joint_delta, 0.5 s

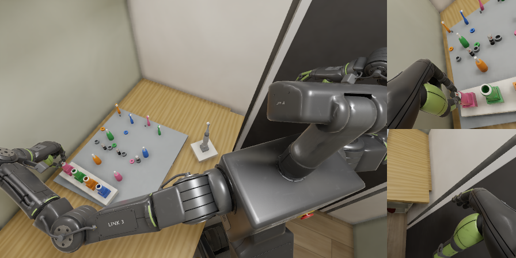R joints 68 105 -27 136 -70 78 -156, 285 -317 350, 0 0 -100, 96 29 0, 96, tips 15 -12 123, 21 106 124, 4 106 125, -13 107 122, -28 104 102. L joints 14 69 15 58 89 -86 -64, 391 638 134, 0 0 -100, -87 50 0, 2, tips 16 -33 124, 16 -55 125, 7 -45 62, -10 -43 56, -22 -41 51. Torso joints 420. Base. Camera -83 285 848, 54 -22 -81, -31 -95 5

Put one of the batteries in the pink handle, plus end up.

L503501498498500499499505t500504500i500495500m500500500r500500500l500500500 B500500500
